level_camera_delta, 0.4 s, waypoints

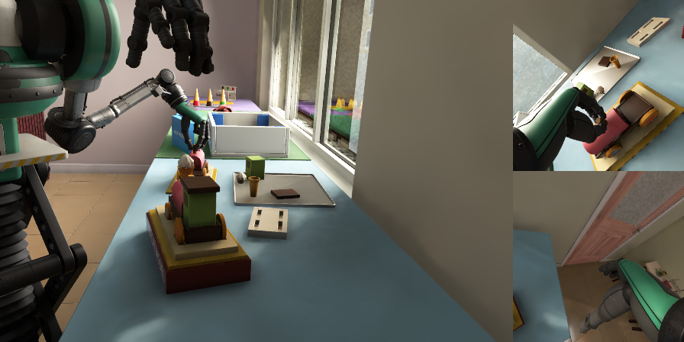R -101 5 460, 0 100 0, 78 0 -62, 96, tips 15 -12 123, 21 106 124, 4 106 125, -13 107 122, -28 104 102. L -180 269 1221, 0 100 -2, -99 0 16, 4, tips 15 -35 124, 23 -54 125, 6 -54 125, -10 -42 58, -22 -41 53. Base. Camera 1198, 1 27 96, 100 -5 0

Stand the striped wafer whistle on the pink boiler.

R500499501500500500500 L500500500500500500505t500504500i500497500m500497500r500500500l501500500 B500500500
